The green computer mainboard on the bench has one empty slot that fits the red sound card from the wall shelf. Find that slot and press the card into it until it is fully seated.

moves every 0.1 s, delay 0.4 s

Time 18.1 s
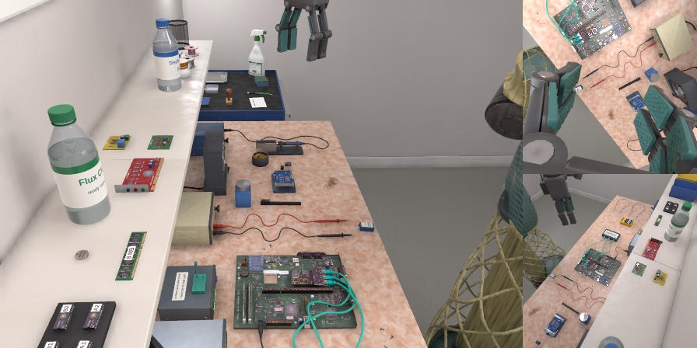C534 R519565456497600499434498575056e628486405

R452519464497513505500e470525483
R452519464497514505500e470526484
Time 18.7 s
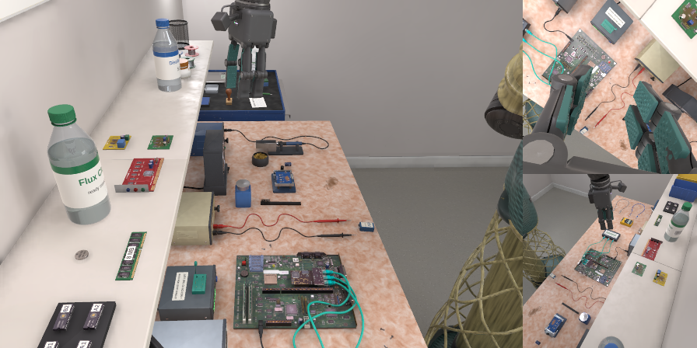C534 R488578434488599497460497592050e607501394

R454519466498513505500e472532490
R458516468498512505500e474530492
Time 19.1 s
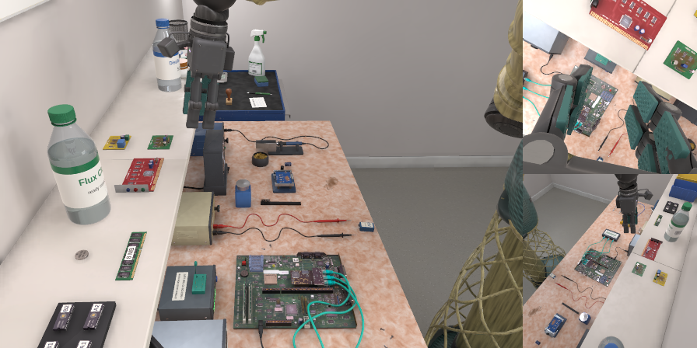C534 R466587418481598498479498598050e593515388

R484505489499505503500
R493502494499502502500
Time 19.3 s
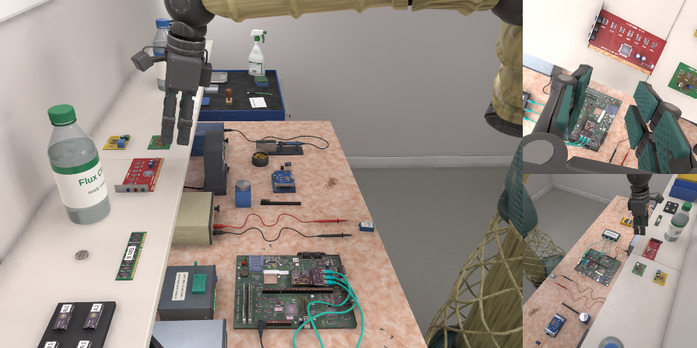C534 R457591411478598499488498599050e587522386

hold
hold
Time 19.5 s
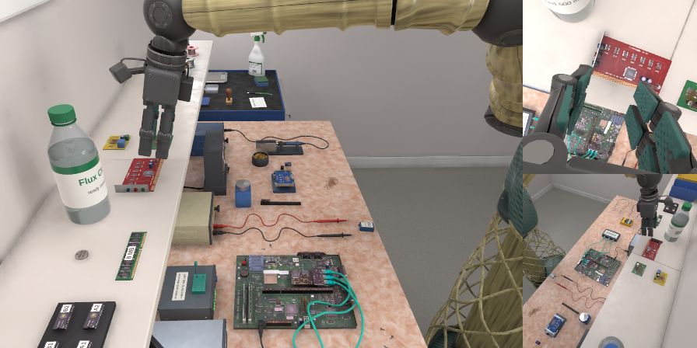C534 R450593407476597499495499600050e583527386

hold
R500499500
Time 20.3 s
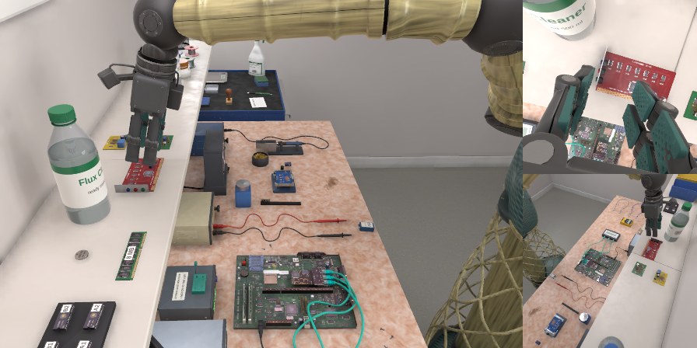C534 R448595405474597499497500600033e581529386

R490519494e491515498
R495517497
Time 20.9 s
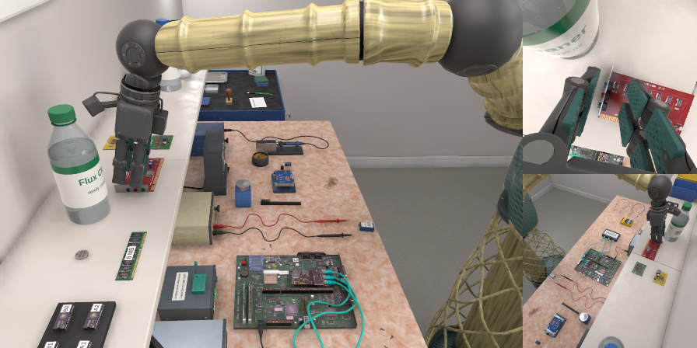C534 R441606401475597499497500600034e575537386

hold
hold
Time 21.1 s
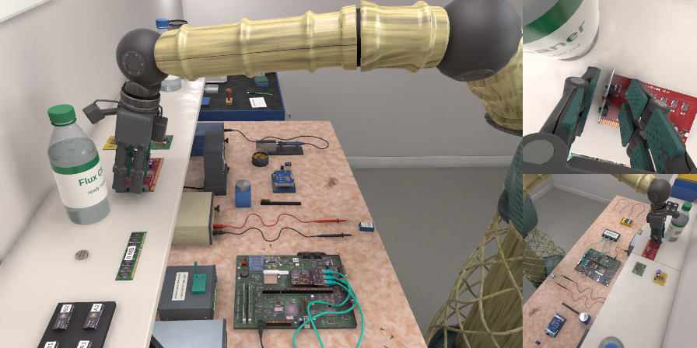C534 R441609402474597499497500600034e574538386

hold
hold
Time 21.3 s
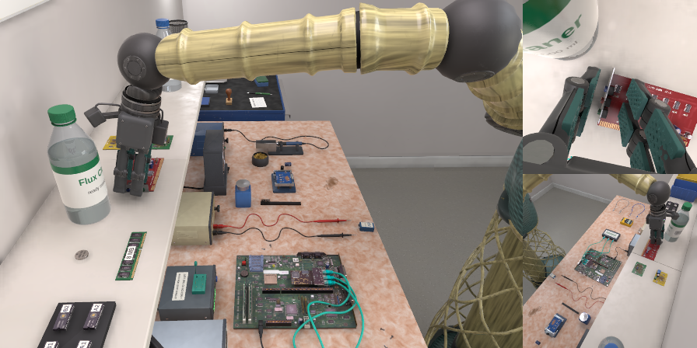C534 R441610402474597499497500600034e574538386

R501499499
R502499499
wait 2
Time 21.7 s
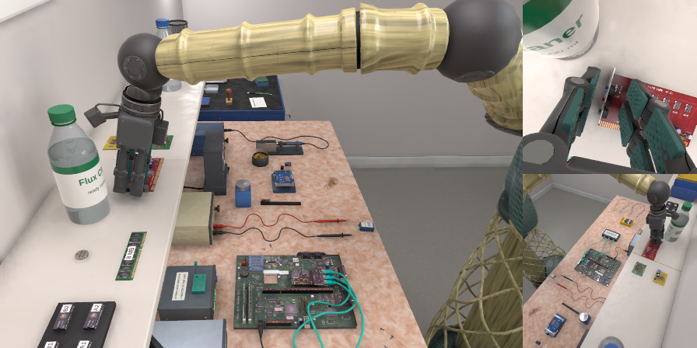C534 R441609402474597499497500600034e574538386

hold
R500499500500500500466
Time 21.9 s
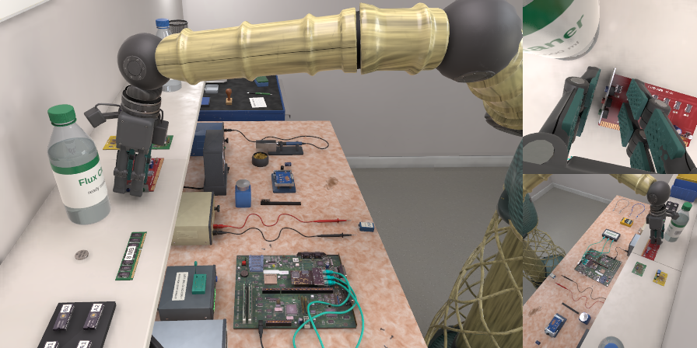C534 R441609401474597499497500600034e575538386

hold
hold
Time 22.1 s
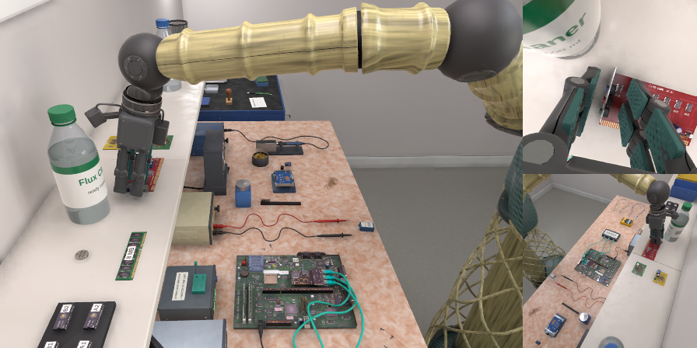C534 R441609401474597499497500600034e575538386

hold
hold
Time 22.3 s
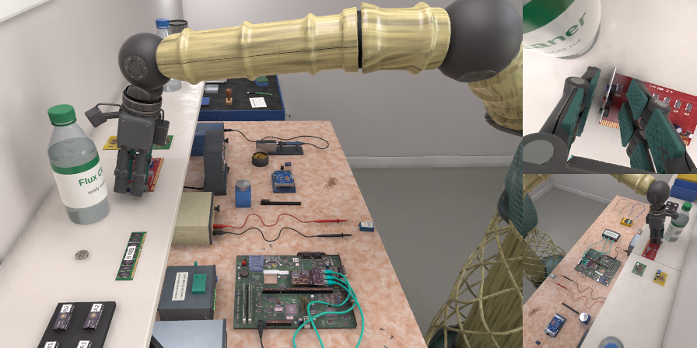C534 R441609401474597499497500600033e575538386

R501498500
R502496500
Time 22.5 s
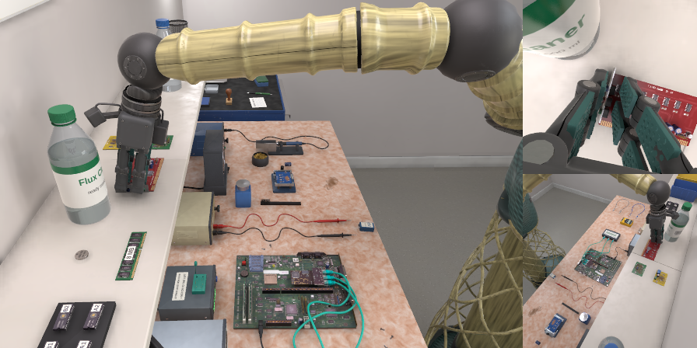C534 R441609401474597499497500600010e575538386

R505493500500496500500
R509491501500490500500
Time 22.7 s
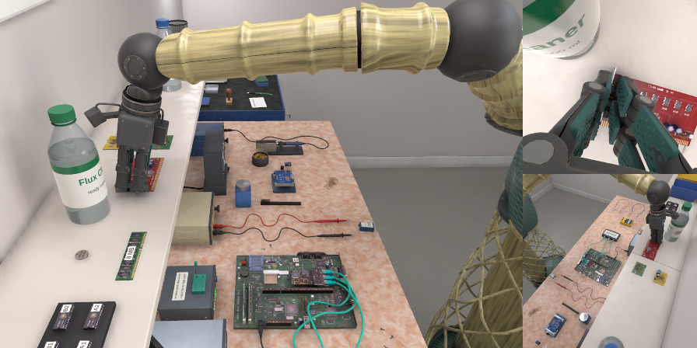C534 R441609401474597499497500600010e575538386

R516490502500483500500e511481504
R522490504500476500500e514475507
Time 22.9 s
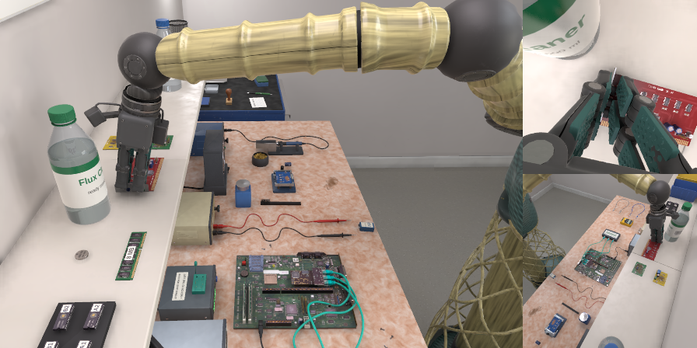C534 R441609401474597499497500600010e575537386

R525492505500471500500
R526495507500469500500
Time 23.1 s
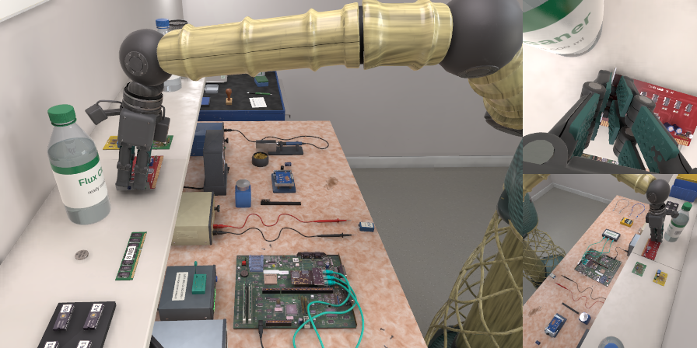C534 R443607401474597497490500599010e576535387

R526497509501467500500e509470521
R525497511501466499500e506473523
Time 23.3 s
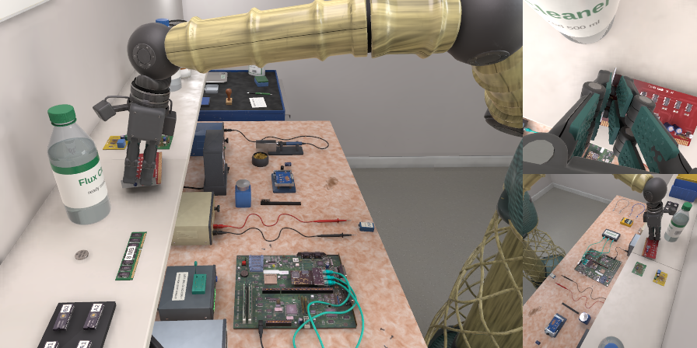C534 R447605402475597492472500596010e579529388

R523497511500467499500e503474527
R522498513500467500500e501477529
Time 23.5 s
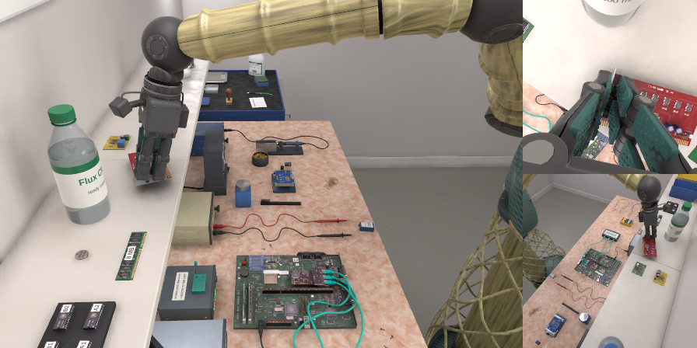C534 R453604403477596487450500587010e582522392

R521499516500467500500e499480530
R519498516500467499500e497483531
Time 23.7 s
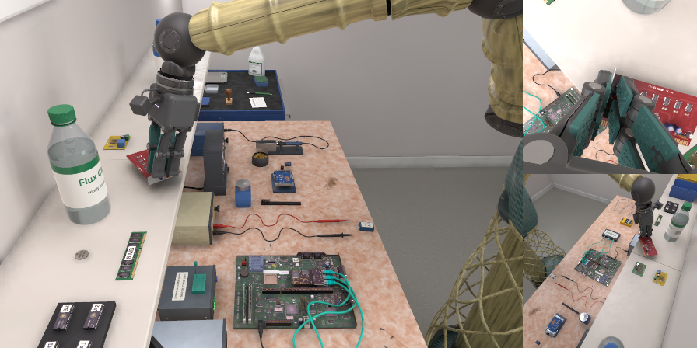C534 R458604406481597482430500571010e584515397

R516498516501466499500e494486531
R513499517501466500500e493489529
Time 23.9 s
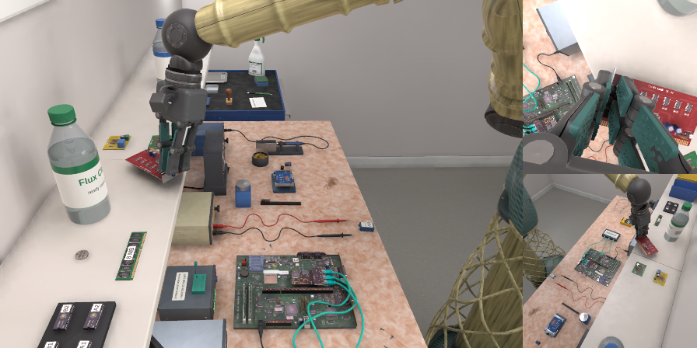C534 R463603408486597478414500551010e585510403

R511499517500467500500e492491529
R509500517500467500500e490494528
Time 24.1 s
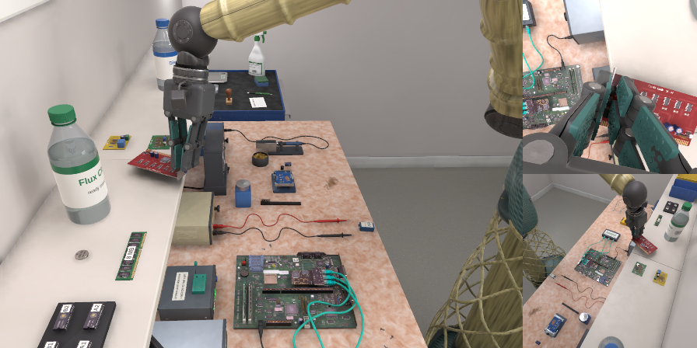C534 R467603412493597475404500528010e584506410

R505500517500467500500e488498526
R501500516500467500500e486502524
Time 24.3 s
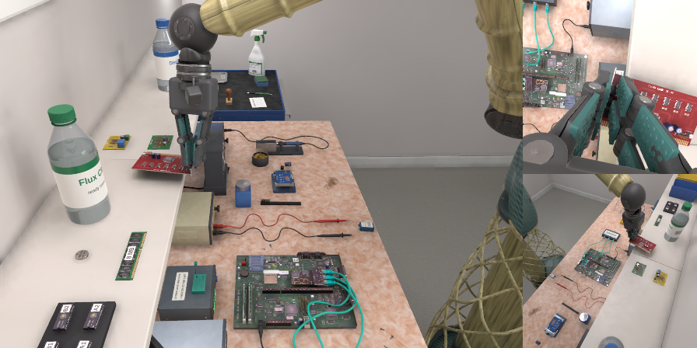C534 R470603416499597475400500503010e583503417

R497500514500467500500e484505523
R494501514500467500500e483508521
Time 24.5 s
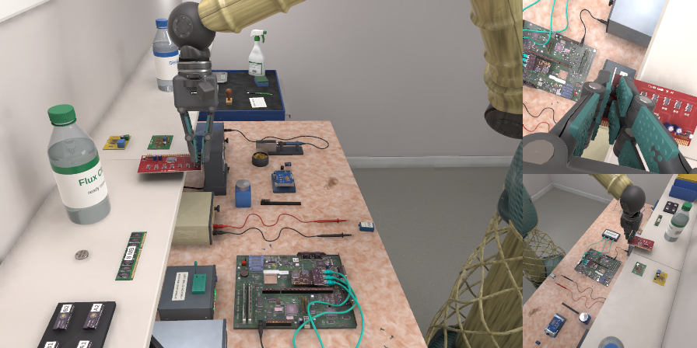C534 R472603419506597475403500477010e581502423

R491501513500467500500e482511518
R489501511500467500500e481513515
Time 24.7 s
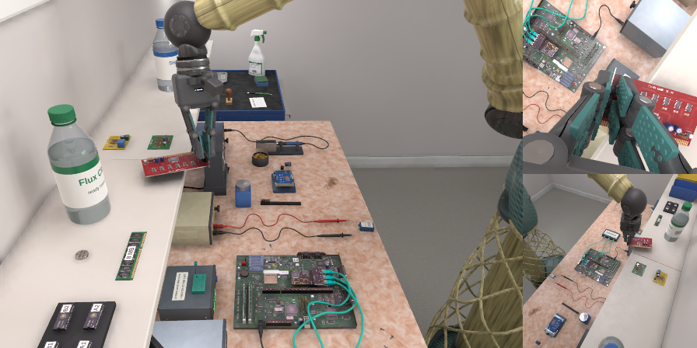C534 R473603423512597477411500454010e578502428

R487501508500467500500e481513517
R486502507500467500500e480512529
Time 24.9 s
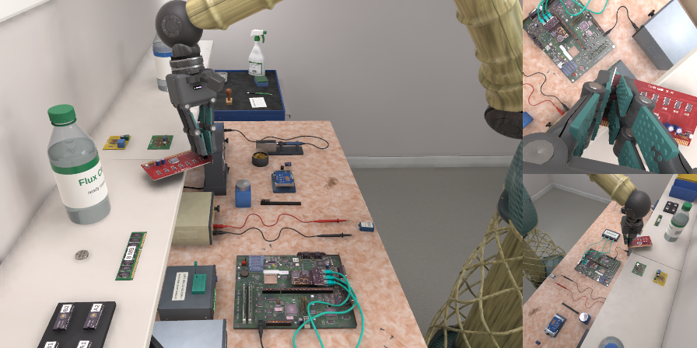C534 R471603426518597481426500433010e574504433

R486502506500469500500e480512537
R487502505500473501500e483512536
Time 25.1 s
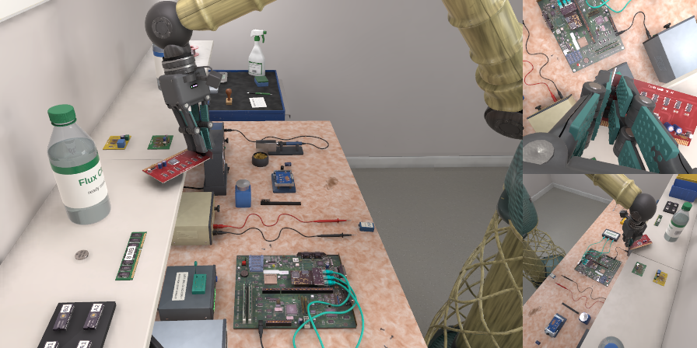C534 R469604429522597486445500416010e570507437

R490501503500479501500e487510527
R494499500499486501500e492507517
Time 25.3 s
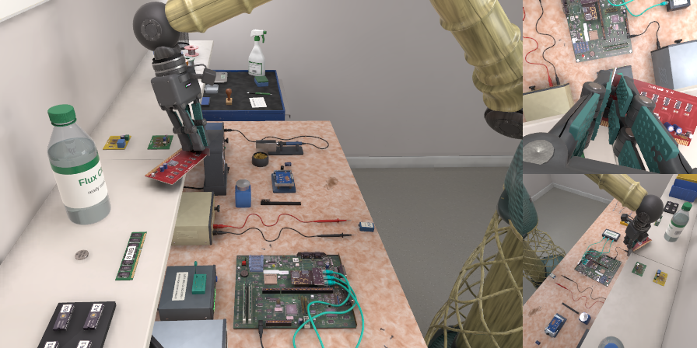C534 R465604430525596492468501405010e565510442

R498498498499493500500e496504509
R501499499500498500500
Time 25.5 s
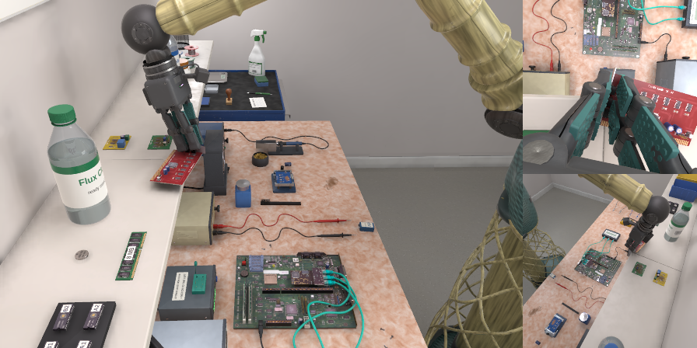C534 R462605432526597498489501401010e561513450

hold
hold
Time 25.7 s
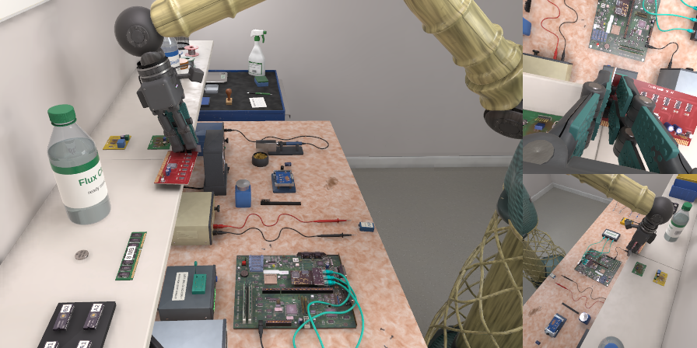C534 R460605432526597500501500400010e559514454

hold
R502500500e499500505
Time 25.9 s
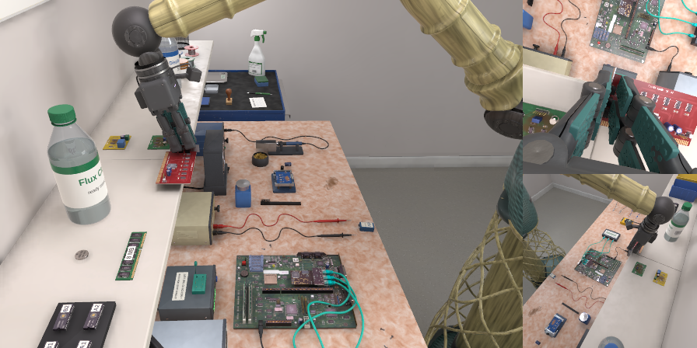C534 R460605432526597501503500400010e559515455

R502502500e498501509
R502505500e497502510
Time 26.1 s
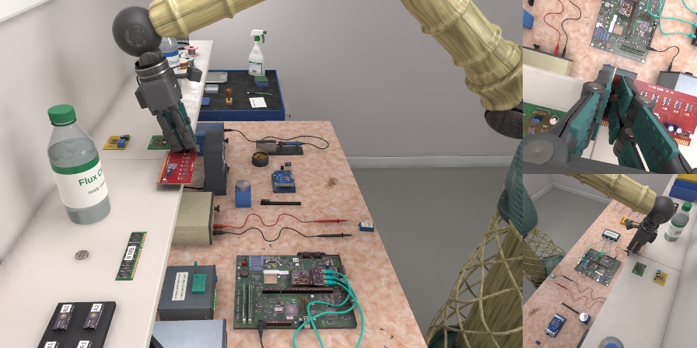C534 R460605432526597501503500400010e559515455

R501507500e497503510
R501506500e497503509
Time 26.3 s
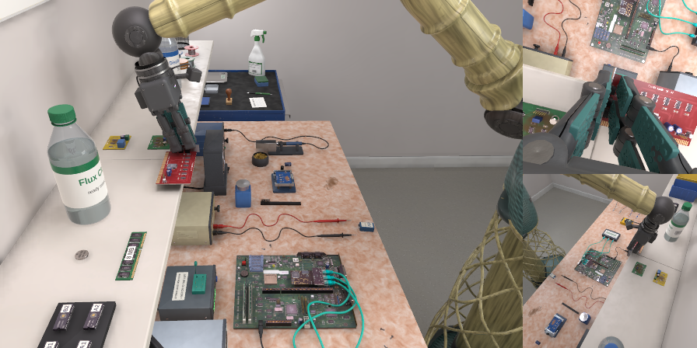C534 R460605432526597501503500400010e559515456

R501505500e497503509
R502503500e497503510
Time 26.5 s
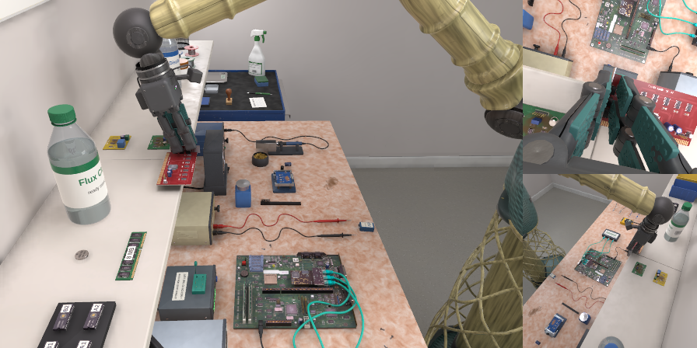C534 R460606432526597501503500400010e558515458

R502502500500499500520e498503509
Re499502506
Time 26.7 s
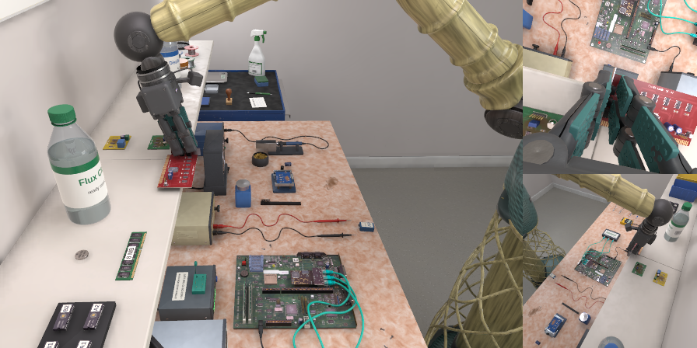C534 R460608432526597501503500400010e558516460

hold
hold
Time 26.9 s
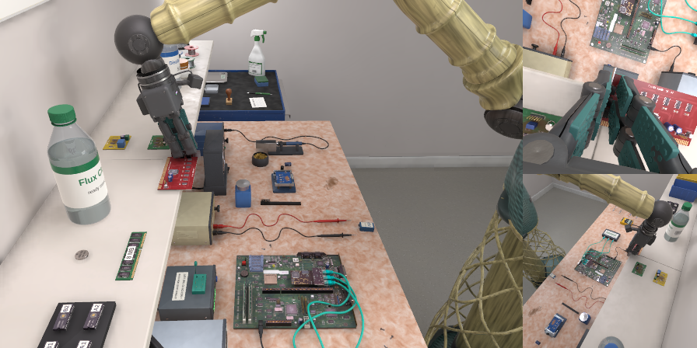C534 R460609432526597501503500400010e557516462

hold
hold
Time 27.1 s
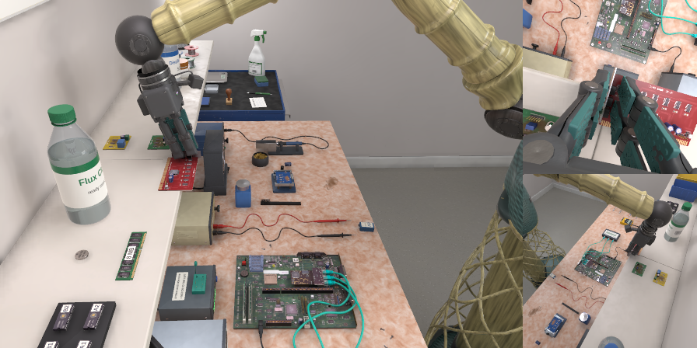C534 R461609432526597501504500400031e557517463

R501496500e500500504
R502493500500501500500e501498509
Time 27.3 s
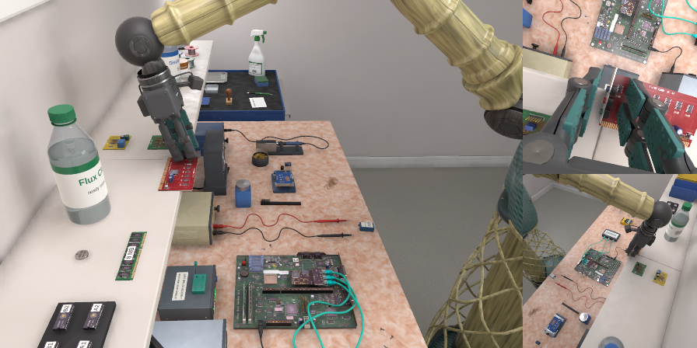C534 R461609432526597501504500400030e557517463

R505489499501503502500e505493513
R509486499502506505500
R514485498503511508500
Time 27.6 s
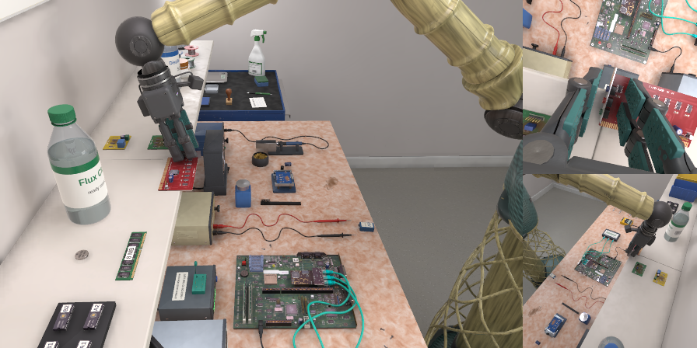C534 R461609432526597501504500400030e557517464

R518486496503515511500
R518491494504517515500
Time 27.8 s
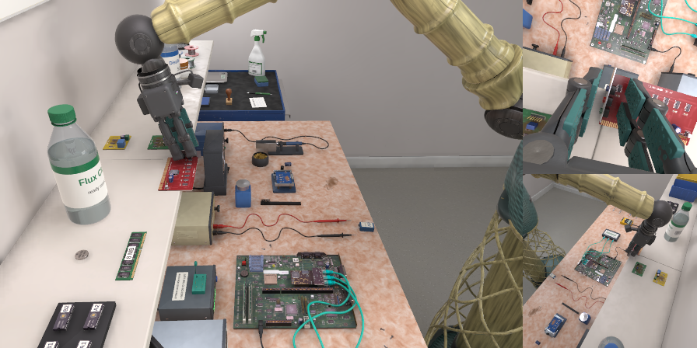C534 R461608432526597501502500400030e558516467

R517495494504517518500
R514499494503516520500e542466471
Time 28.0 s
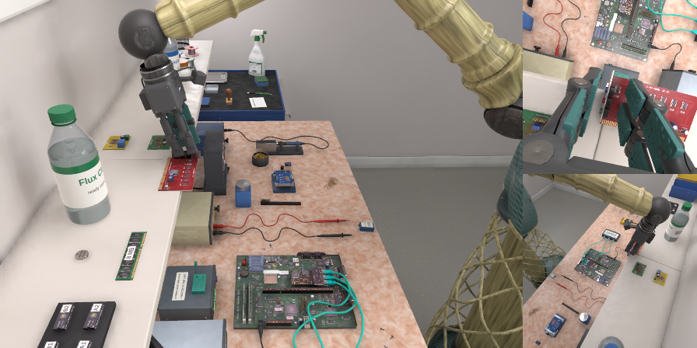C534 R463605432521598501497502400030e562510468

R511501496502515521500e542470464
R508503497500514522500
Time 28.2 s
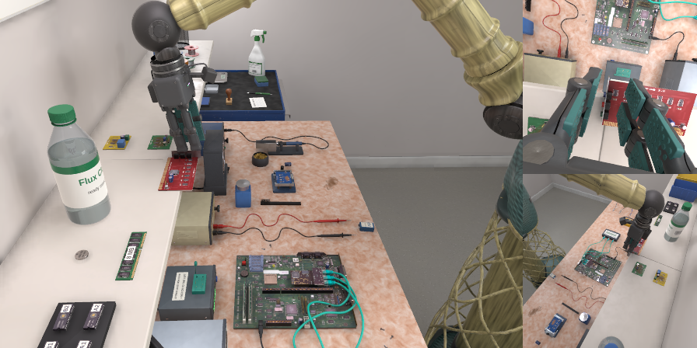C534 R466603432512599501484503401030e570502466

R508503496498513523500
R508503496496511523500
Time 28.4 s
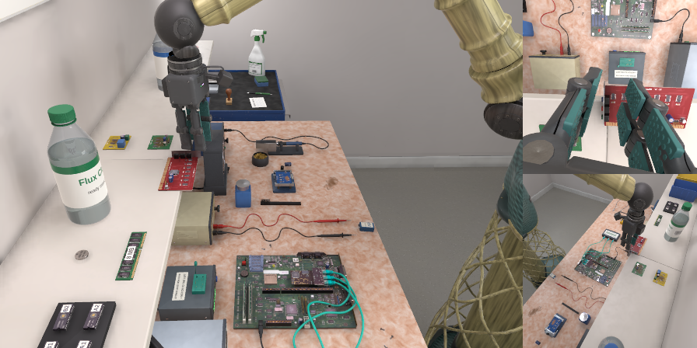C534 R470602430498600504471503404030e579495460

R507502494494509524500
R505502494491508524500
